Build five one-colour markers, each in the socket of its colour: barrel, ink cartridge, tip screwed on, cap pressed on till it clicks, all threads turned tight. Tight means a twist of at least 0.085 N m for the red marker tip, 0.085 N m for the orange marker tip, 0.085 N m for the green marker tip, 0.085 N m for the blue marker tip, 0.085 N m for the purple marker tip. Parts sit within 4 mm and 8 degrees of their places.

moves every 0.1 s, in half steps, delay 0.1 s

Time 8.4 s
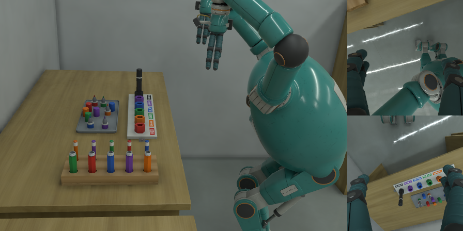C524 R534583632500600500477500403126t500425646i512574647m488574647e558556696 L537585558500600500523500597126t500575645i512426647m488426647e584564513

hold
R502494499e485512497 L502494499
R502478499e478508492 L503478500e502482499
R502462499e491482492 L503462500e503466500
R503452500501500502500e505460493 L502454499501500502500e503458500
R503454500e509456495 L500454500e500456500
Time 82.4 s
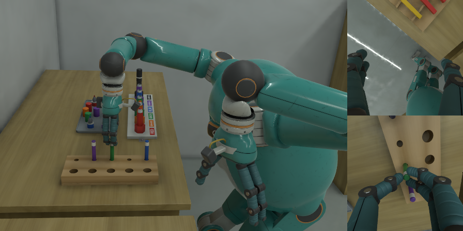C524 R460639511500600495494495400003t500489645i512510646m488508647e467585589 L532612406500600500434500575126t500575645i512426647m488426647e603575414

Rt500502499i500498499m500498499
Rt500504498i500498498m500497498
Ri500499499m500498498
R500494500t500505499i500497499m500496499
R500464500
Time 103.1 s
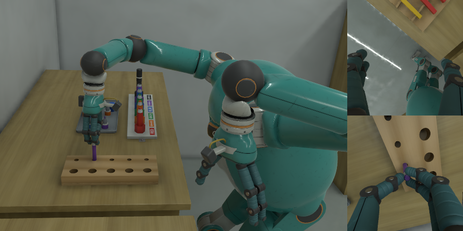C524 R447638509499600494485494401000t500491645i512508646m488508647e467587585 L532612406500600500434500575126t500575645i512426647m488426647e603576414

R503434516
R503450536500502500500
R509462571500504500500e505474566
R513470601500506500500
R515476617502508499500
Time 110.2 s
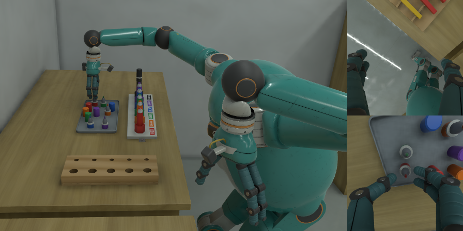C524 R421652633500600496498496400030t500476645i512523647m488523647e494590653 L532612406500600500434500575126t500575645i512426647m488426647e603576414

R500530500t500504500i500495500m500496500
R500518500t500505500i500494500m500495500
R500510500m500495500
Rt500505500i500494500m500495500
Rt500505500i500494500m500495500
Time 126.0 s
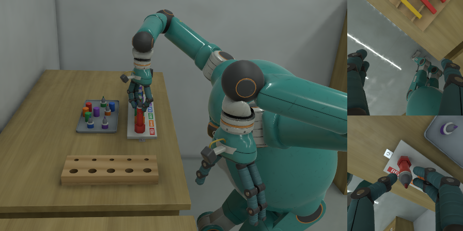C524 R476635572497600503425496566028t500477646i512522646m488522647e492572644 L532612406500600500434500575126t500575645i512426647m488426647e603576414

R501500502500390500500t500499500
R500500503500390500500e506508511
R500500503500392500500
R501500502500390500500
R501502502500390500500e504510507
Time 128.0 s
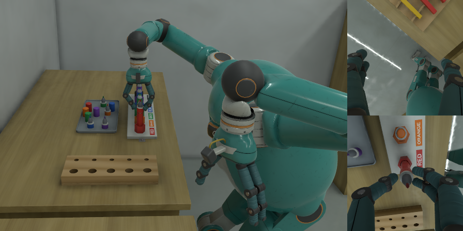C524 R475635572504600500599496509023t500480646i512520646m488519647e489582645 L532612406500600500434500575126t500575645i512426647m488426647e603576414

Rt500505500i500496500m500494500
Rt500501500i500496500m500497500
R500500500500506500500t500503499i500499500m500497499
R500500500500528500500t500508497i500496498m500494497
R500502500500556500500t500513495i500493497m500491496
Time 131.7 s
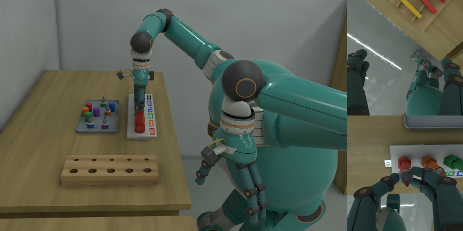C524 R476636572500600504483496598018t500482645i512518647m488516647e491571643 L532612406500600500434500575126t500575645i512426647m488426647e603576414

R501500502500410500500t500495500i500505500m500507500
R503500500500394500500i500503500m500505500
R501500502500392500500
R501500502499390498500e506508511
R501502502499390498500
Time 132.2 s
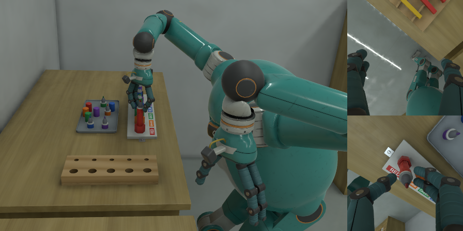C524 R476636572497600502418496557029t500476645i512523647m488523647e492573644 L532611406500600500434500575126t500575645i512426647m488426647e603576414

R500500503500392500500
R500500503500392500500
R500500503500390500500e506506508
R500500503500390500500
R498500501500390500500
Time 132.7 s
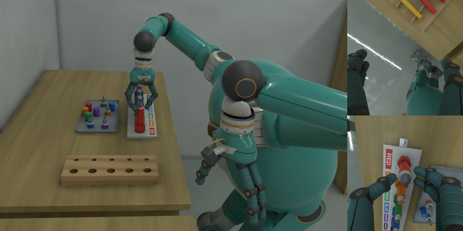C524 R476636573497600498408496460030t500476645i512523647m488523647e493576647 L532612406500600500434500575126t500575645i512426647m488426647e603576414

R498500501500390500500
R498500501500390500500e500506503
R497500500500390500500
R497500500500392500500
R497502500500390500500e495506497
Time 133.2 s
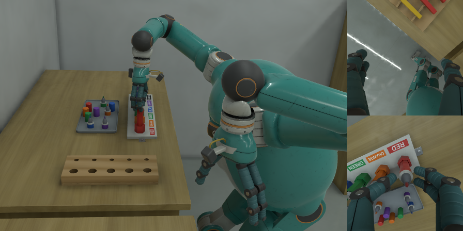C524 R476636573500600496487496401030t500476645i512523647m488523647e493578648 L532611406500600500434500575126t500575645i512426647m488426647e603576414

R499500498500390500500
R499500498500392500500
R499500498500390500500
R499500498500390500500e490504490
R499500498500392500500
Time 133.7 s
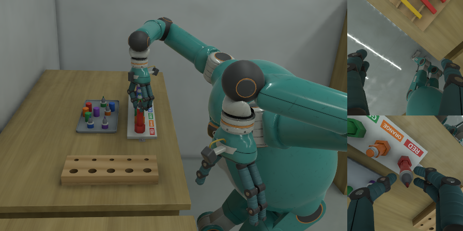C524 R475636573504600497578495438030t500476645i512523647m488523647e491581647 L532611406500600500434500575126t500575645i512426647m488426647e603576414

R499500498500396500500t500504500i500496500m500495500
R500502500500420500500t500505500i500495500m500494500
R500500500500448500500t500505500i500495500
R502500499500474500500t500505500i500495500m500494500
Rt500505500i500495500m500494500
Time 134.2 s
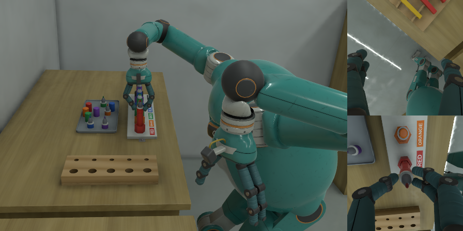C524 R475636572505600500599495515020t500481645i512519647m488518647e488583645 L532612406500600500434500575126t500575645i512426647m488426647e603576414

R500500500t500501500i500495500m500499500
R500500500500506500500t500503499i500498499m500497499
R500500500500528500500t500509496i500494497m500493497
R498500501500556500500t500515494i500491496m500489495e508488504
R500500503500584500500t500511495i500493497m500491496
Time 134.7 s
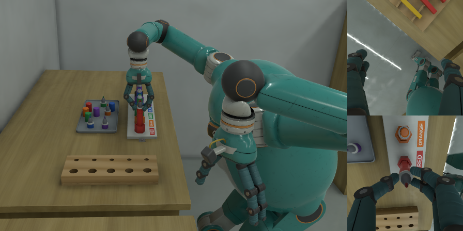C524 R475636572505600500600495508017t500482646i512516647m488516647e488583645 L532612406500600500434500575126t500575645i512426647m488426647e603576414

R501500502500606500500t500510496i500492497
R501500502500614500500m500492497
R501500502501616502500t500511496e512488508
R501500502501616502500t500512495i500490497m500491497
R503500500500616500500t500514494i500489496m500489496
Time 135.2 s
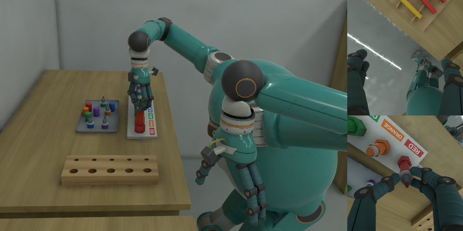C524 R475636573503600497565496424015t500483645i512516646m488515646e491580647 L532612406500600500434500575126t500575645i512426647m488426647e603576414

R503500500499616498500e509490505
R503500500500618500500
R503500500500618500500i500489496
R502500499500616500500
R502500499500616500500e501488494
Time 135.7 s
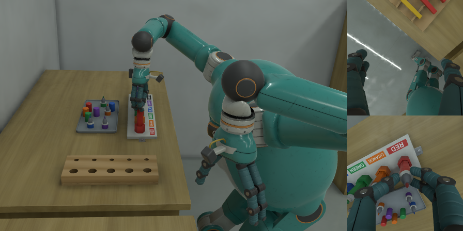C524 R476636573499600496463496407014t500483645i512516646m488514646e493578648 L532612406500600500434500575126t500575645i512426647m488426647e603576414

R502500499500616500500
R500500497500618500500
R500500497500616500500e497486490
R500500497500616500500
R500500497500616500500
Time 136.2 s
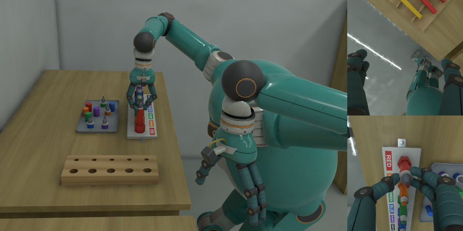C524 R476636573497600500401497490014t500483645i512516646m488514646e493575646 L532612406500600500434500575126t500575645i512426647m488426647e603576414

R499500498500616500500
R497498497501618502500e496486488
R499500498501616502500t500512495i500492497m500489496
R499500498500612500500t500514494m500487495
R498500501500582500500i500492497m500486495
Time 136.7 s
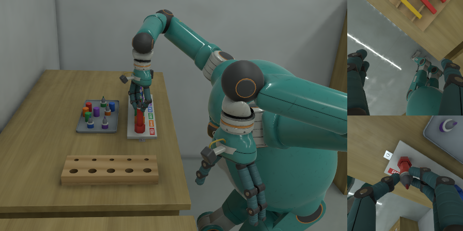C524 R476636572498600504445496583015t500483645i512514646m488517647e491572643 L532612406500600500434500575126t500575645i512426647m488426647e603576414

R501500502500548500500i500494498m500484495e503490497
R501500502500522500500m500484494
R503500500500508500500
R503500500
hold
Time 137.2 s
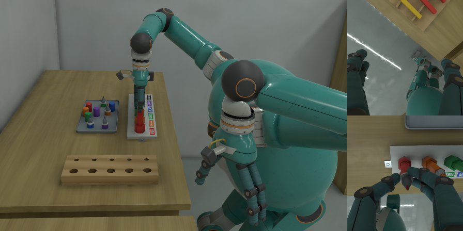C524 R475636572499600504485496599013t500484645i512512645m488517647e491571643 L532612406500600500434500575126t500575645i512426647m488426647e603576414

Rt500511496i500497499m500487495
Rt500504499i500499500m500496499
R503502500t500499500i500501500m500501500
Rt500498500i500502500m500502500
R503500500t500497500i500504500m500503500
R501498502t500496500i500505500m500504500
R498490501500498500500t500494500i500509501m500504499
R497456503500490500500t500496500i500508501
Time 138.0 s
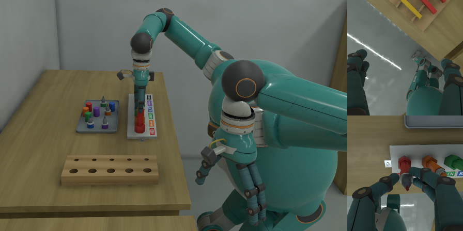C524 R476636572500600504485496599022t500479645i512516645m488522648e492570643 L532612406500600500434500575126t500575645i512426647m488426647e603576414

R492422506500480500500m500501499
R484418515500458500500
R477434526500436500500
R473460530499422498500
R470482532500416500500
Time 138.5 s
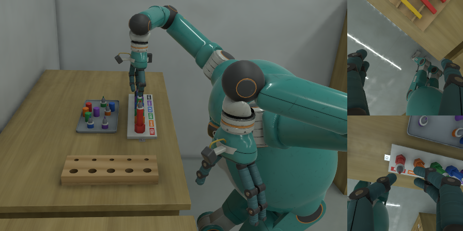C524 R472618576498600503449496586030t500476645i512523646m488523646e496569646 L532612406500600500434500575126t500575645i512426647m488426647e603576414

R468498534500412500500e514512520
R469508535502412499500e514512520
R469516535500412500500e512518518
R468522534500410500500e511522520
R468526534500410500500e512518518
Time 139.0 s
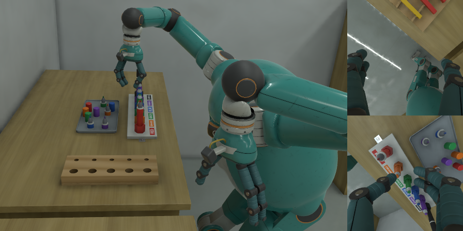C524 R464619584497600501405497530030t500476645i512523646m488523646e499572650 L532612406500600500434500575126t500575645i512426647m488426647e603576414

R468528534501412502500
R469532535501412502500
R469534535500410500500
R468536534500410500500
R468534534500410500500
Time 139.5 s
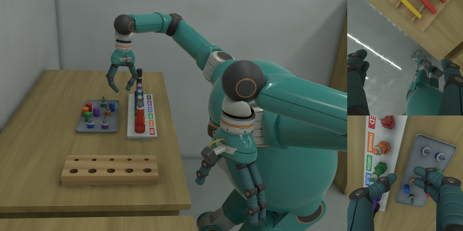C524 R455627594497600498414497450030t500476645i512523646m488523646e501578655 L532611406500600500434500575126t500575645i512426647m488426647e603576414

R470534532500412500500
R470536532500412500500
R470534532500412500500e500508503
R468534534500410500500e498506501
R468534534500410500500
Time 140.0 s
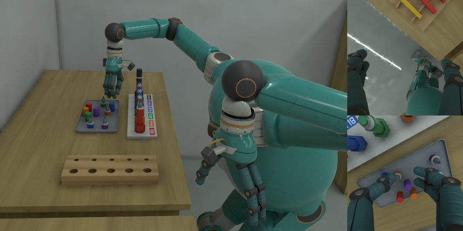C524 R447637603500600496479496402030t500476645i512523646m488523646e501582656 L532611406500600500434500575126t500575645i512426647m488426647e603576414

R470536532500414500500
R474530529500424500500
R479522522500440500500
R489510512500466500500
hold
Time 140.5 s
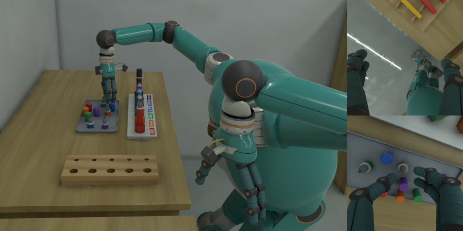C524 R439645611503600496551495414030t500476645i512523646m488523646e499585656 L532612406500600500434500575126t500575645i512426647m488426647e603576414

R500500500
hold
R500502500
R500512500500500503500
R500524500
R500536500
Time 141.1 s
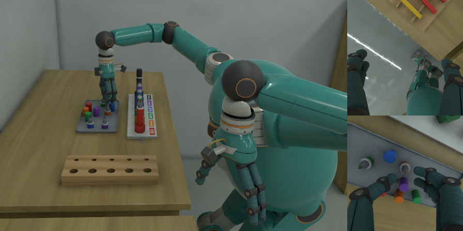C524 R439647611502600497553496415030t500476645i512523646m488523646e499586656 L532612406500600500434500575126t500575645i512426647m488426647e603576414

R500542500
R500538500
R500530500t500503500i500497500m500496500
R500518500t500504500i500496500m500495500
R500510500
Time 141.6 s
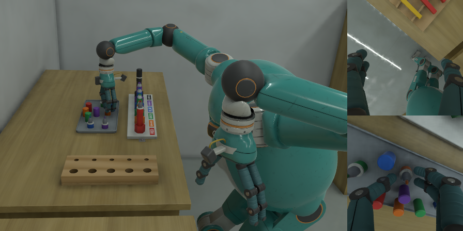C524 R439656611502600496553496415029t500477645i512523646m488523646e498588656 L532612406500600500434500575126t500575645i512426647m488426647e603576414

Rt500504500i500496500m500495500e502490499
Rt500504500i500496500m500495500
Rt500504500i500496500m500495500
Rt500499500i500496500m500499500
Rt500502499i500499500m500498499
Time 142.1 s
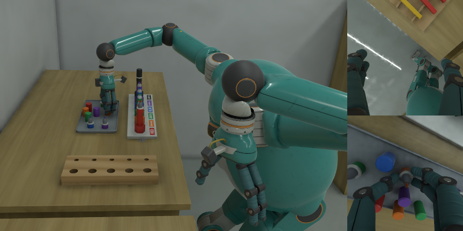C524 R439657611502600496553496415018t500481645i512517646m488517647e498587656 L532612406500600500434500575126t500575645i512426647m488426647e603576414

Rt500508497i500496498m500494497
Rt500512496i500494498m500492497
Rt500509497i500495498m500494498
Ri500495498m500493498
Rt500508497i500494498
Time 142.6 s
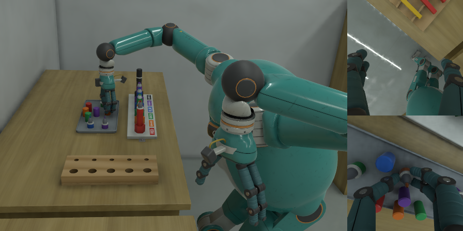C524 R439657611502600496553496415016t500483645i512516646m488516646e498587656 L532612406500600500434500575126t500575645i512426647m488426647e603576414

R502496499t500509497
R503476497500498500500
R508454494500490500500
R523448484500466500500m500492497
R538450474500442500500
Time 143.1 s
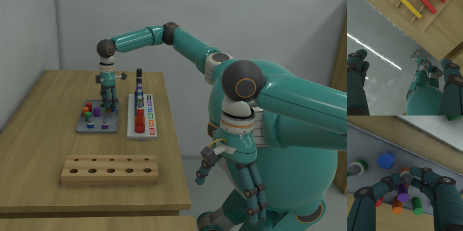C524 R440652610502600496556496417016t500483645i512516646m488516646e499586656 L532612406500600500434500575126t500575645i512426647m488426647e603576414

R549450468502426499500
R556450464502418499500t500510496i500493498
R558452463500414497500
R558452463500414497500m500491497
R556454462500414497500t500511496
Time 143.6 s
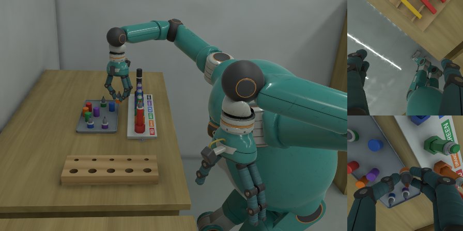C524 R453639602503600499596496471015t500483645i512516646m488516646e502583657 L532612406500600500434500575126t500575645i512426647m488426647e603576414

R556458462502414499500i500492497e499482493
R556460462502416499500m500490497e498480491
R558464463502416499500
R556472464500416497500
R553484464500420497500
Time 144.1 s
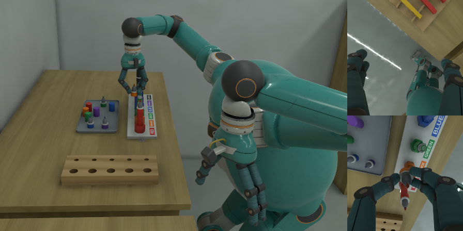C524 R469627592503600504587496549015t500483645i512516646m488516647e502579656 L532612406500600500434500575126t500575645i512426647m488426647e603576414

R540506473502438499500
R527524483502458499500
R514520491499480498500
R503508497
hold
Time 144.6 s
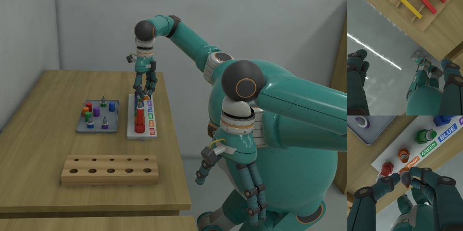C524 R478629586501600506553494585015t500483645i512516646m488516647e499579654 L532612406500600500434500575126t500575645i512426647m488426647e603576414

hold
R486502509499494498500
R475506517497488497500
R475506517497490497500
R482508512497492497500
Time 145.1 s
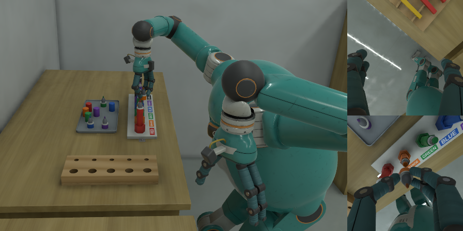C524 R476629588502600505549495587015t500483645i512516646m488516647e500580655 L532612406500600500434500575126t500575645i512426647m488426647e603576414

R491510505
R498514501
R500516500
R500518500
R500516500
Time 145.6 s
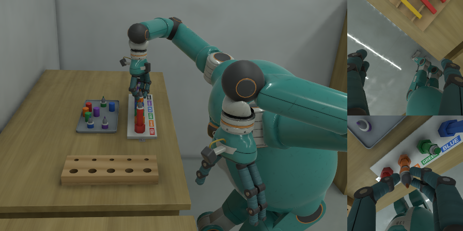C524 R473632589504600503545495589015t500483645i512516646m488516647e501581656 L532612406500600500434500575126t500575645i512426647m488426647e603576414

R500512500
hold
hold
hold
R500502500500528500500e503494500
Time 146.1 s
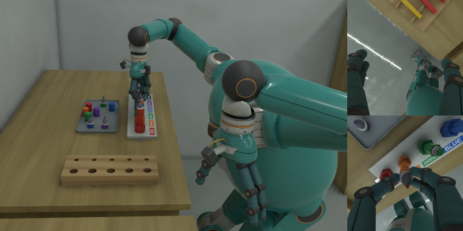C524 R473635589504600503546495589015t500483645i512515646m488516647e501582656 L532612406500600500434500575126t500575645i512426647m488426647e603576414

R500502500500560500500
R498502501500586500500
R498504501500604500500
R498502501500614500500e512492506
R500502503500614500500
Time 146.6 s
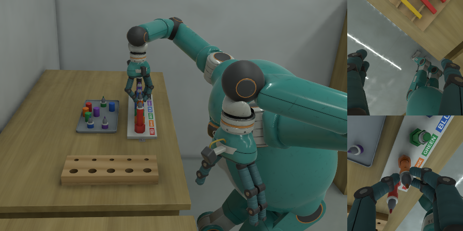C524 R473635589505600501587495549015t500483645i512516646m488516647e502581657 L532612406500600500434500575126t500575645i512426647m488426647e603576414

R500502503500614500500
R501502502500614500500
R501502502500616500500
R500502500500616500500
R500502500500614500500
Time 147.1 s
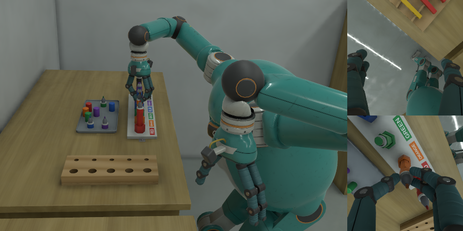C524 R473635590503600496578495438015t500483645i512516646m488516647e506580659 L532612406500600500434500575126t500575645i512426647m488426647e603576414

R500502500500614503500e512494506
R500502500500614503500
R500502500500614500500
R503502500499614498500
R502502499500614500500
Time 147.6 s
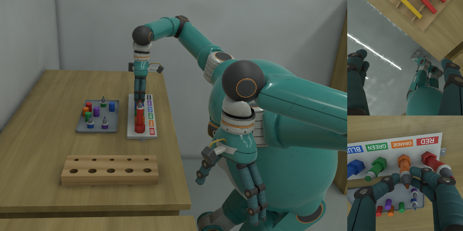C524 R474635590498600496495496400015t500483645i512516646m488515647e508580660 L532612406500600500434500575126t500575645i512426647m488426647e603576414

R502502499500614500500e499490496
R502502499500614500500
R502500499498614501500
R499502498500614500500
R499502498500614500500
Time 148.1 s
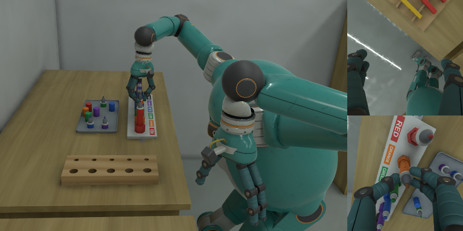C524 R474635590495600499410495456015t500483645i512515646m488516647e507578659 L532612406500600500434500575126t500575645i512426647m488426647e603576414

R499500498501614502500
R499502498501612502500e490490490
R499502498498612501500
R499500498498614501500
R499502498500614500500
